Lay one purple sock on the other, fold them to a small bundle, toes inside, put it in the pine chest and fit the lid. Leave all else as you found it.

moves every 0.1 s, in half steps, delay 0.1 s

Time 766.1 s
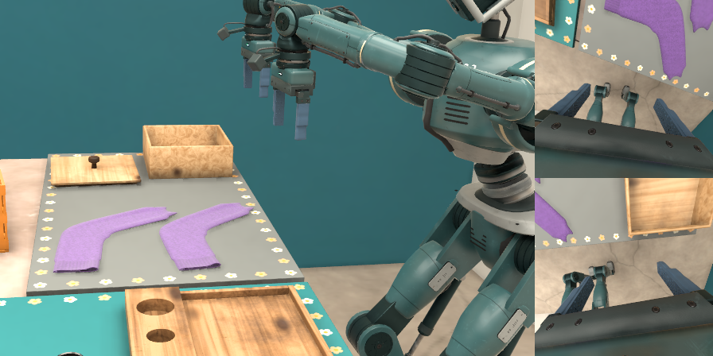C517 R497595743500600501465499594110e551557793 L516594639500600499465501594110e570551589

hold
B502502497
B508507489
B516514479
B524520470
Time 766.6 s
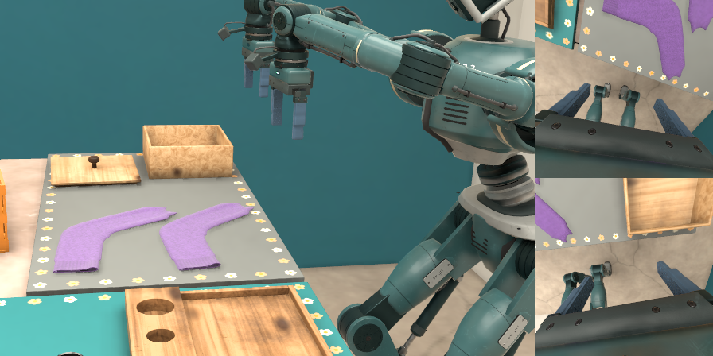C517 R497595744500600500469500595110e553557791 L513594639500600499469501595110e565551587

B530525462
B534529456
B536531452
B537531451
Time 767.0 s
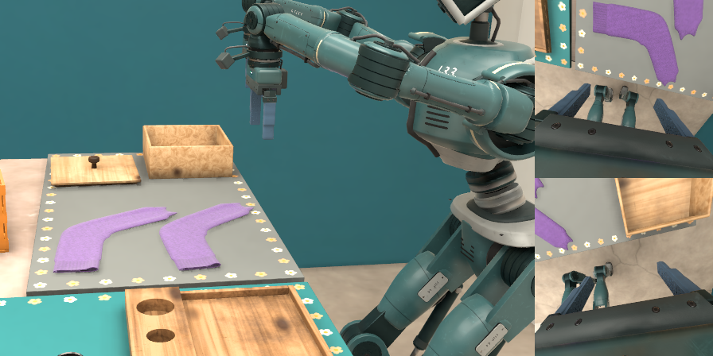C517 R496595744500600501479499598110e556557786 L500594638500600499479501598110e550551582

B536530453
B533528457
B529524463
B522519471
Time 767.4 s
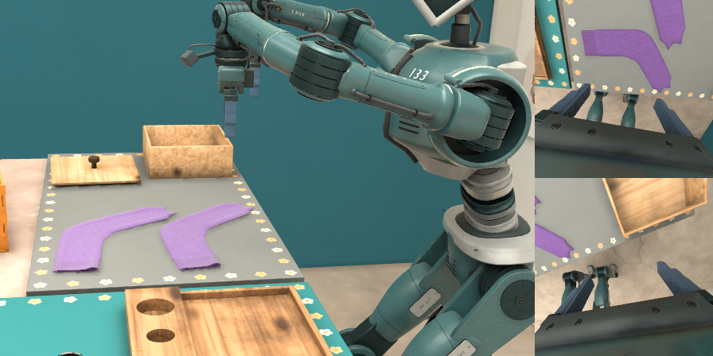C517 R496595744500600501493499600110e561557778 L485594639500600499493501600110e525551576

B515513480
B507506490
hold
hold
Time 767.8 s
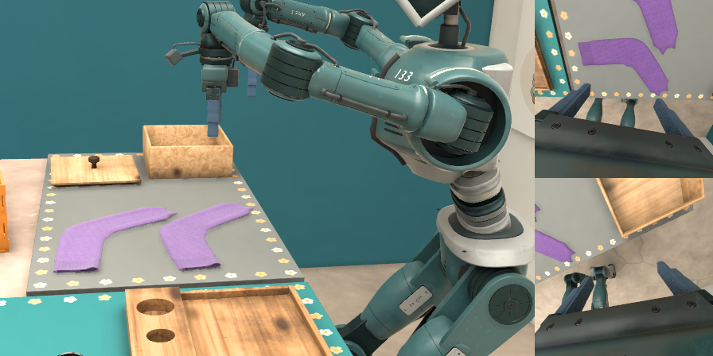C517 R495595745500600501498499600110e563557774 L479594640500600499498501600110e514551575

hold
hold
R488512481500506500460 L485512486501500504460
R474524460498514501460 L469524470500498506460
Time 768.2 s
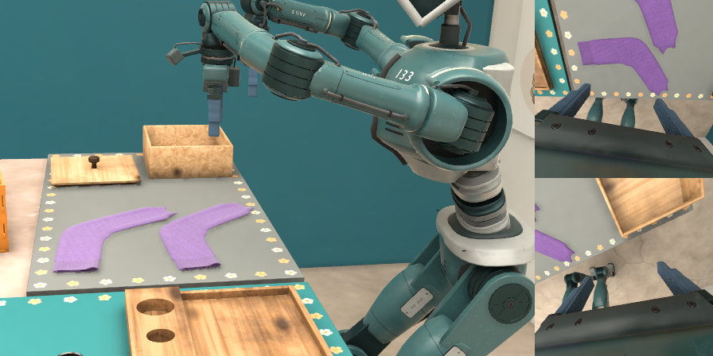C517 R495595744500600501499499600109e563557774 L479595640499600499498501600110e514551575

R461534439498520501460 L452536455501496508460
R453540427498524501460 L441544448502498512460
R450546422498528501460 L437550441502498514460
R447546420496528501460 L434550439500496515460
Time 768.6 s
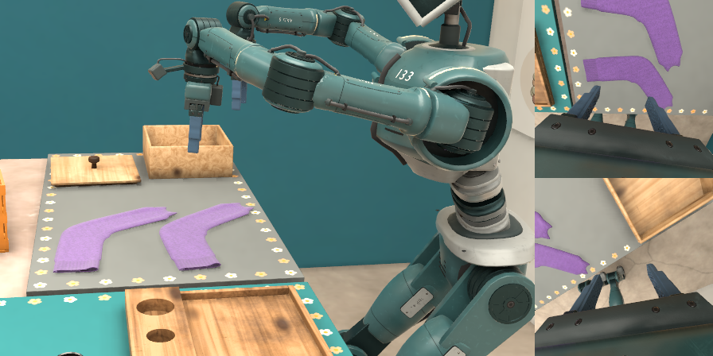C517 R485604728500600500518500598068e550554767 L466604628491600500496499600070e514557567

R446546419496528501468e435486454 L434550439500496515466
R446548419496528501500 L435548441502496514500
R448548418497528503500 L436548439503496516500
R449548420497528503500 L436550439501496516500
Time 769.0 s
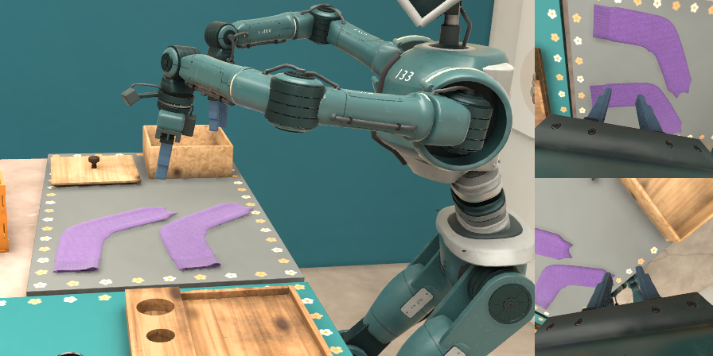C517 R475614713499600498536502593037e538553759 L454614616481598501494498600038e515562562

R448548422498528501500 L437550441500496515500
R448550422498528501500 L435550441500498515500
R447552420497528503500 L437552441500498515500
R448552422497528503500 L437552441502496514500
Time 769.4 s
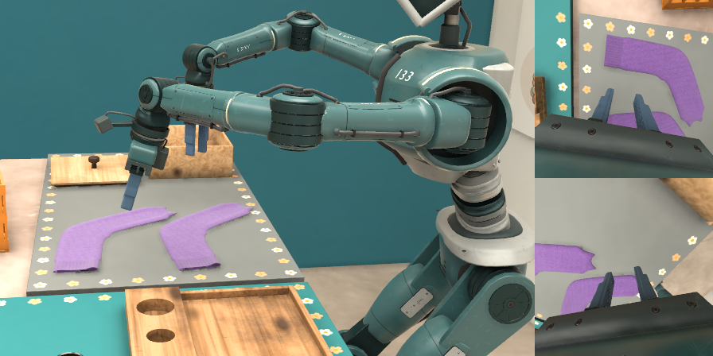C517 R463625695498600497555504584036e524556745 L439625603471596501492496600036e516568558

R450552424497528503500 L440552444502496514500
R451550427497526503500e460526421 L443548447500496515500
R460540441499520503500 L453538458502498512500
R472528459499514503500 L467528471501498510500
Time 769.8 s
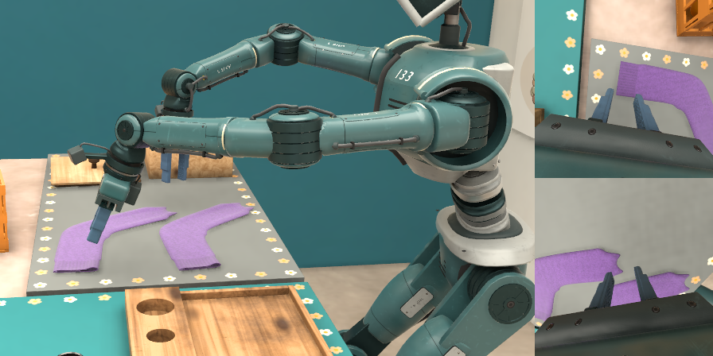C517 R453636679496600496570506571036e514562728 L427637591462592501490495599036e515576558

R485516480498508501500 L483514487
hold
hold
R498498501501500502500
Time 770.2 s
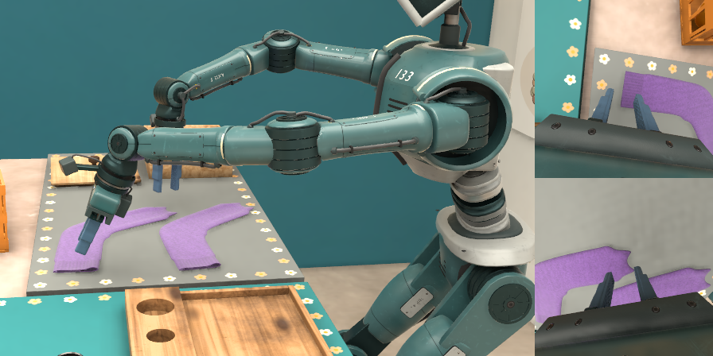C517 R450639675495600495574507567036e511565721 L424639588459591501490494599036e515579560

hold
R500504500 L498504501
R501522502500502500500 L492520502
R501542502500504500500 L483538507
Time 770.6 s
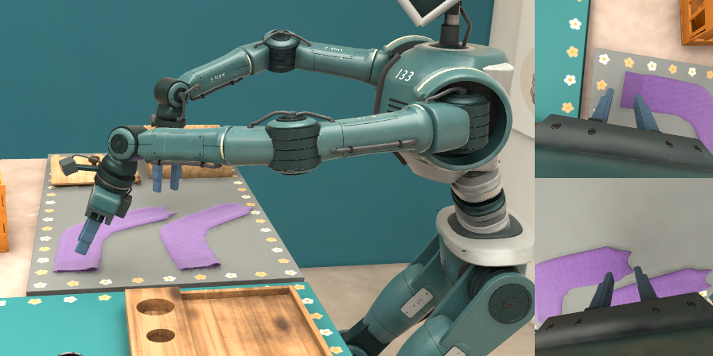C517 R450640675495600495574507567036e511565721 L423640588459591501490494599036e515579560

R498550501500504500500 L480546509
R498546501500504500500 L482542508
R500530500 L490528503
R500514500 L494512502
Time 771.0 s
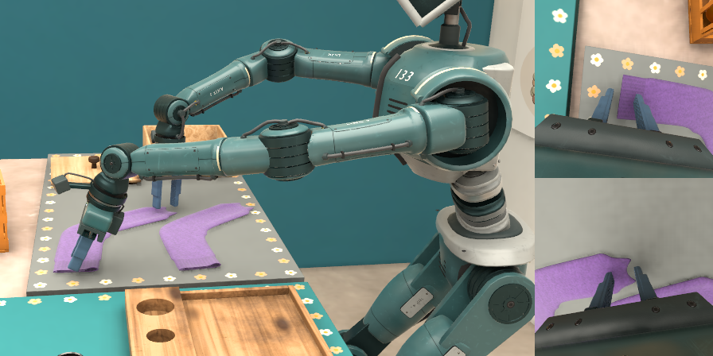C517 R450650675495600496576507565036e511571720 L419650590459591502490494599036e513585570

R500506500 L496506499
R500506500 L498506501
R500506500 L498506501
R499506498 L498506501
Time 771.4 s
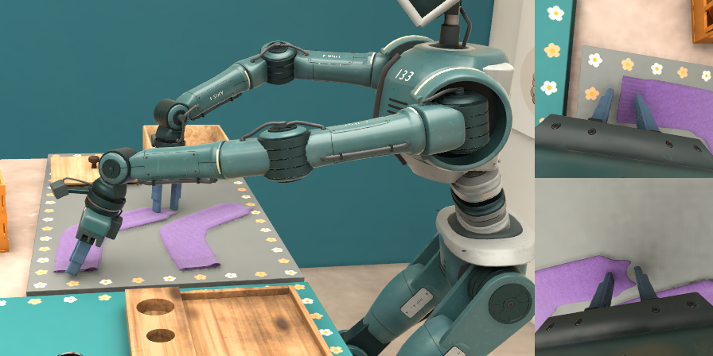C517 R450651675494600496576507565036e511572720 L419651590459591501490494599036e513585571

R499508498 L496506501
L496508499
L496510499
hold
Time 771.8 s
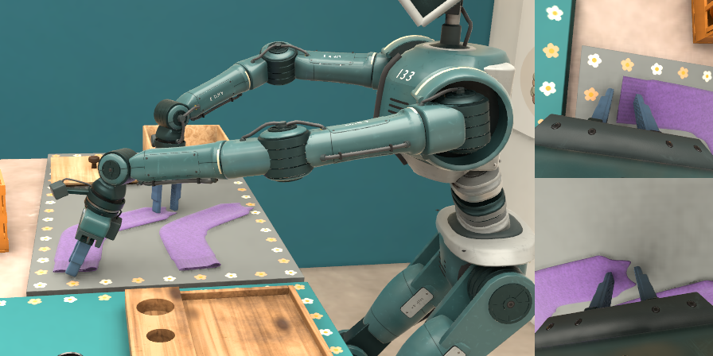C517 R450651675494600496576507565036e510572719 L418651590459591501490494599035e512586573

hold
R494510496499500498464 L496510506500500500464
R491510490 L496510514
R484510484 L495510518502502499500
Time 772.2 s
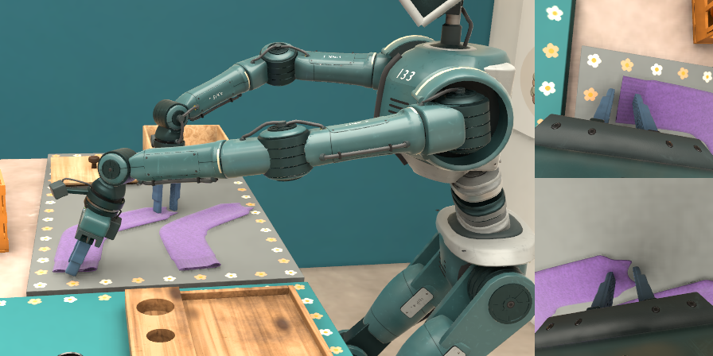C517 R450651675495600497576506565028e510572719 L418651591459591501489495599028e512586574

R485508486 L497510516
R491508490 L499510509
R496510495 L499510503
hold
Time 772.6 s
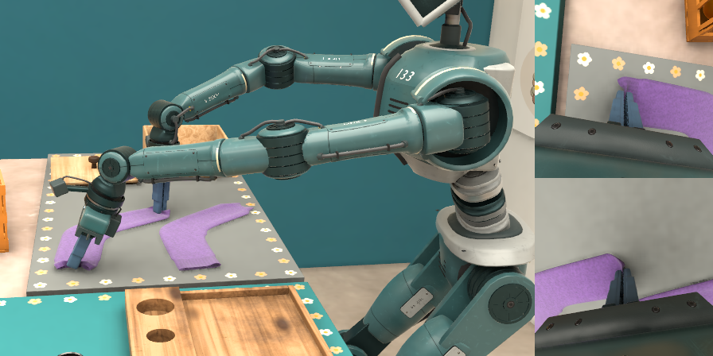C517 R447651673495600496576507565002e509574715 L418651594459591502490494599003e512586577

hold
R499510498
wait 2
R506486500500498500500 L509488501501498496500
R513458502500496500500 L518462503502498493500
R521430506500496500500 L526434502501496491500
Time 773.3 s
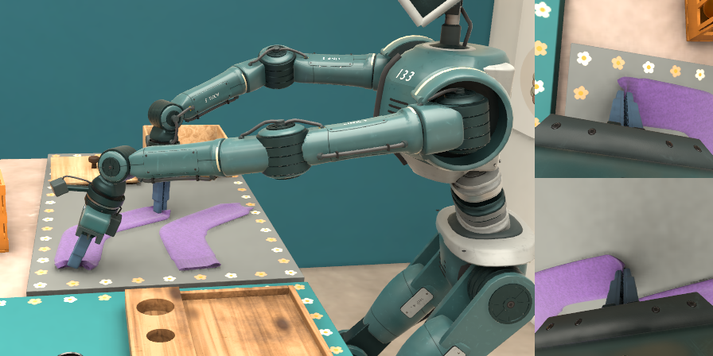C517 R448650673495600496576507565002e510573716 L418650594460592502489494599003e512585576

R530420507499494498500 L537422505500496487500
R540430512499492498500 L552430506501496485500
R549448516501492497500 L570448507503494482500
R556468516501492497500 L583470509502494480500
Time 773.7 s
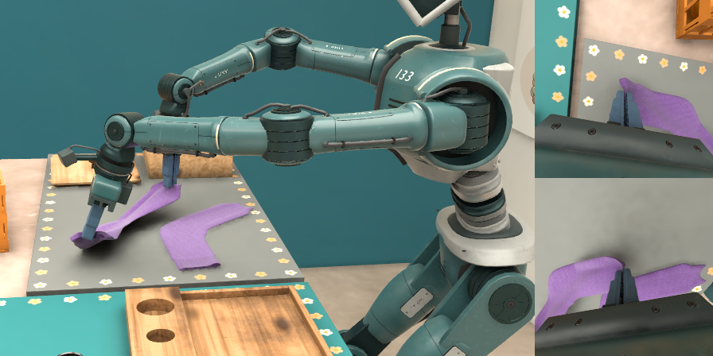C517 R455634675495600496572507569002e514560727 L428634595469595501485494599003e514574562

R557486515501492497500 L592488512501494479500
R560498516502492499500e521480539 L594500512501492479500
R562508518502490499500e524484541 L594508512504492480500
R565520519501492497500e521496538 L592522510504494480500
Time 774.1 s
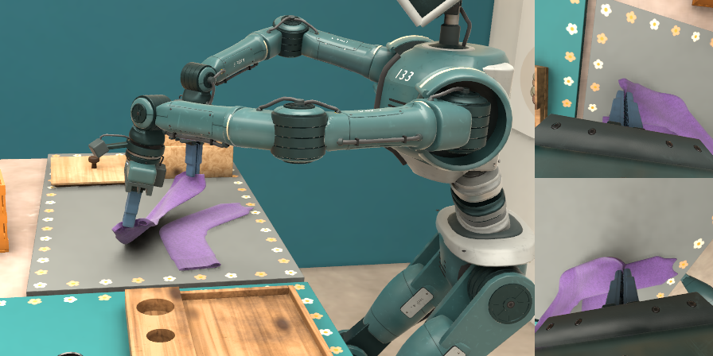C517 R466631678496600497568505573002e517557734 L445631597481598501480495598003e517572554

R567534518501492497500e521504538 L585536510502494480500
R565548519501492497500 L575552510501494483500
R558558517 L562560509501496485500
R546554512499498498500 L548556506
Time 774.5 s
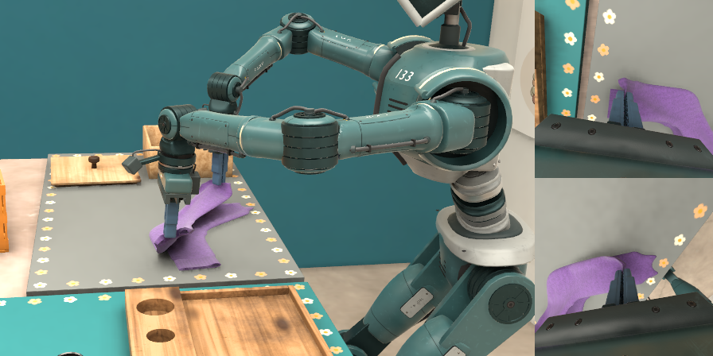C517 R481638682497600497564504577002e522557743 L464638600493600503475496597003e521575547

R534544508500498500500 L535546505501498496500
R525536507500498500500 L528538502
R521530506500498500500 L521532501501498497500
R512520505 L511518503
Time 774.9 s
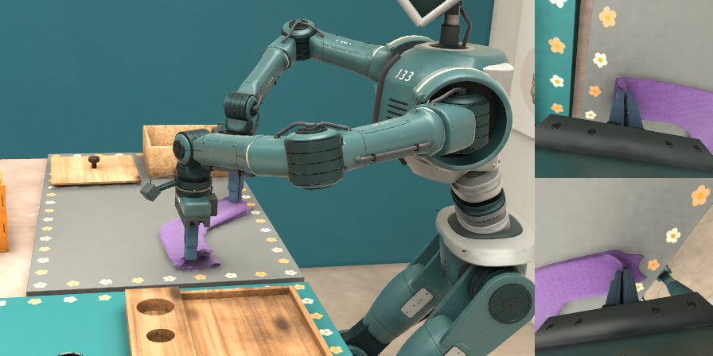C517 R489648684498600497563504578002e524561746 L473649601498600503473496596003e523580544

L504506501499500498500
R500500500
hold
R500500500500500500540 L502504499499500498538
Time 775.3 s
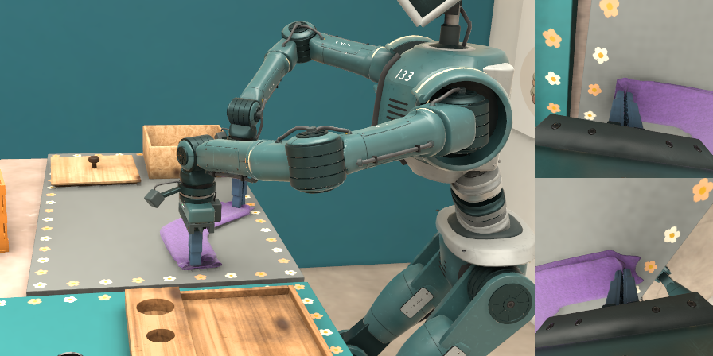C517 R491650685498600497562504578002e524563747 L474651601499600504473496596003e523581544

R504500507500500500540 L502502493
R510498511500500500540 L506502486
R514496517500500500534 L506498479
R515496520 L507496475
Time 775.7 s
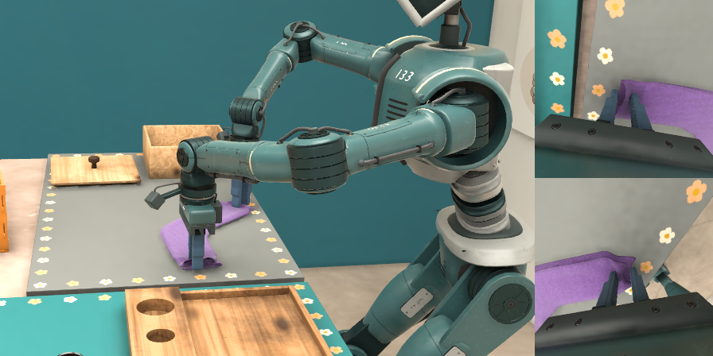C517 R492650687498600497562504578026e525562748 L475651599499600503473497596026e524581543

R521498525 L509496468
R522498529 L509496463
R515486520e518486517 L509482470
R504472507 L507462475
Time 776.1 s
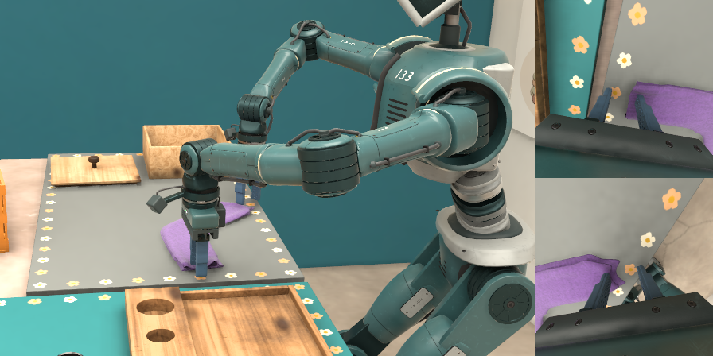C517 R497648692498600497562504578047e530561754 L477649591499600503473497596041e529579537

R490462489498500501500 L507440470
R480462477497500503500 L508430460500500500500
R475468474 L504434446
R481478479498500501500 L501446437
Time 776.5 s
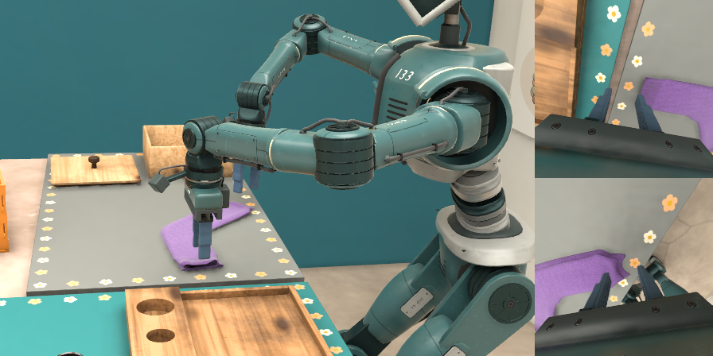C517 R493641689496600495562506578047e529558752 L478635582499600503472496596041e534574530

R488490489498500501500 L499462444
L499474458
L499488477
R500500500 L499498492500500500500
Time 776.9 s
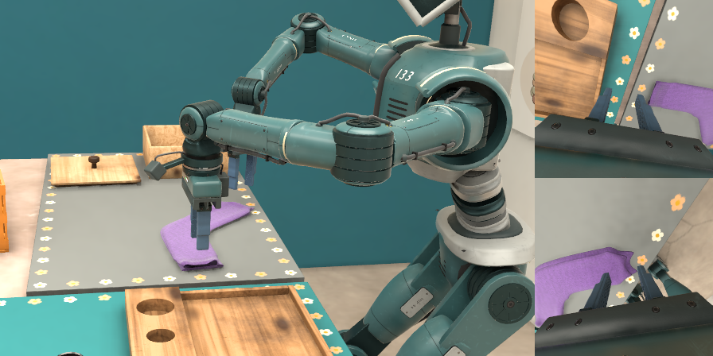C517 R492639687496600495562507578047e529557752 L478629573499600503472497596041e538572527

hold
hold
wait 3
L501500502
hold
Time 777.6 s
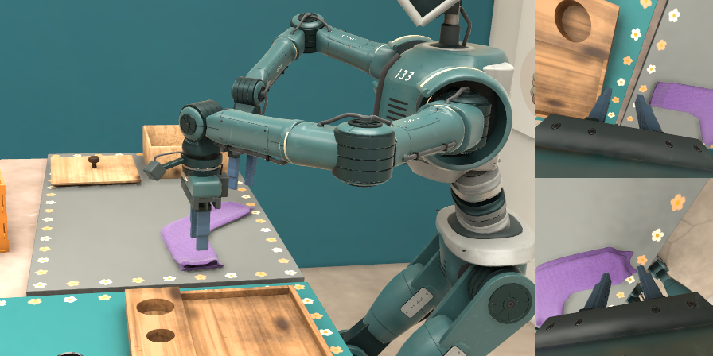C517 R492639687496600495562507578047e529557752 L478629573499600503473496596041e539572526

hold
hold
R500512500
R501532497
R501546497
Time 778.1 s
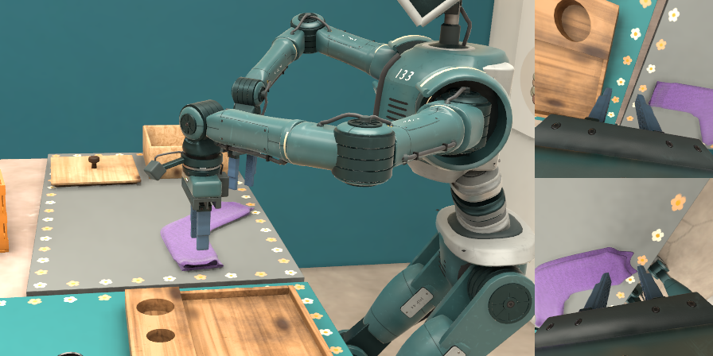C517 R492641687496600495562507578047e528559751 L478629573499600503473496596041e539572527

R500548500
R502538499
R499520498
R500508500
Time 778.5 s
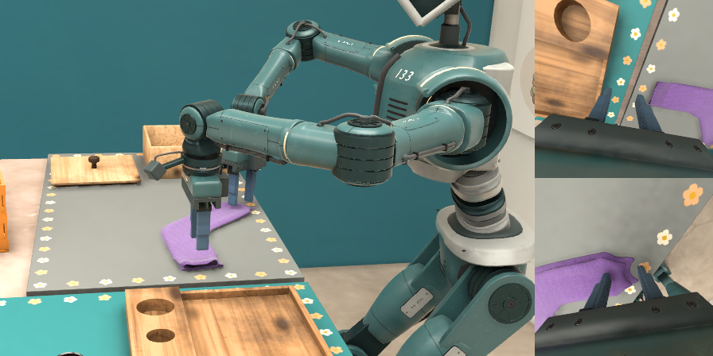C517 R492650687496600495562507578047e526563750 L478629573499600503473497596041e539572527

R500504500
R500506500
R500506500
R500506500
